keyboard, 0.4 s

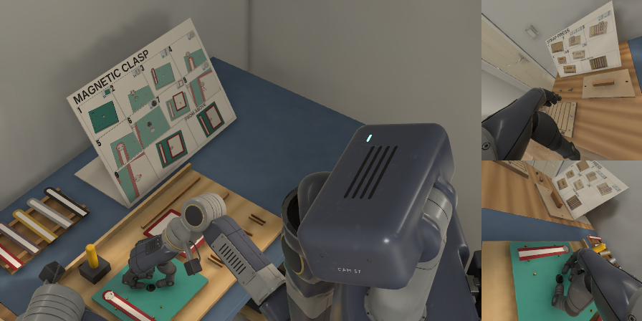R -188 1144 821, -3 100 0, -99 -3 -12, 11, tips 18 28 106, 17 66 108, 6 43 71, -10 41 62, -22 40 56. L -342 900 462, 0 100 0, 100 0 0, 96, tips 15 12 123, 21 -106 124, 4 -106 125, -13 -107 122, -28 -104 102. Base. Camera 1167, 0 69 73, 100 0 0

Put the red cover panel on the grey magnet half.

R> r7 w1 middle 0 0 1 ring 0 -1 2 little 0 -1 2
